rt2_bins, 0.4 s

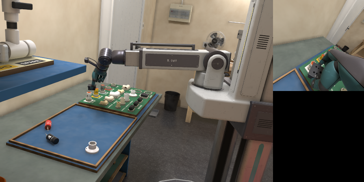R 659 -106 942, 25 5 -97, 15 -99 -1, 19, tips 15 17 122, 15 71 123, 7 32 70, -8 29 64, -17 31 57. Base. Camera 383 1162 1337, 2 -95 -30, -99 -5 11

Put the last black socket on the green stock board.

0 118 48 128 128 129 174 242 128 128 128 128 128 128 128 128 128 128 128 128 128 128 128 128 128 128
